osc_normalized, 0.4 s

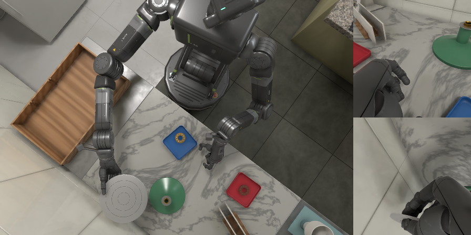R 820 -89 175, 86 45 24, 19 16 -97, 0, tips 17 37 124, 23 51 125, 8 53 125, -12 55 122, -26 53 110. L 520 218 47, 41 -44 -80, -75 -66 -2, 37, tips 15 -11 113, 15 -83 114, 6 -44 74, -10 -40 66, -21 -39 59. Base. Camera 478 73 1108, -7 -4 -100, -45 89 -1

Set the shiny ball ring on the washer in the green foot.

[0.001, -0.002, -0.001, 0.000, 0.000, 0.000, 1.00, 0.010, 0.000, 0.000, 0.000, 0.000, 0.000, -0.004, -0.001, -0.007, 0.000, 0.000, 0.000, 0.000, 0.000, 0.000, -0.123, -0.557, -0.049, 0.131, 0.104, -0.269, 0.22, 0.000, 0.000, 0.000, 0.000, 0.000, 0.000, 0.000, 0.000, 0.000, 0.000, 0.000, 0.000, 0.000, 0.000, 0.000, 0.000, 0.000, 0.000]
